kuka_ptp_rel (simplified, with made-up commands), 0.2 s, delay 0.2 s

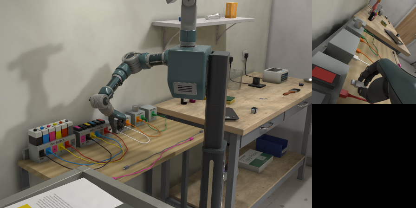R joints 81 11 -115 87 -88 104 22, 423 -52 56, 3 -11 -99, -52 -85 8, 7, tips 14 35 124, 24 59 126, 5 57 125, -10 43 56, -22 42 51. Torso joints 800. Base. Camera -288 1610 746, 28 -92 -29, -96 -29 2

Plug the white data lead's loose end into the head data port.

PTP_REL {A1 -0.13, A2 -0.13, A3 -0.34, A4 -1.40, A5 -0.90, A6 -0.40, A7 0.08}
GRIP(0.0)
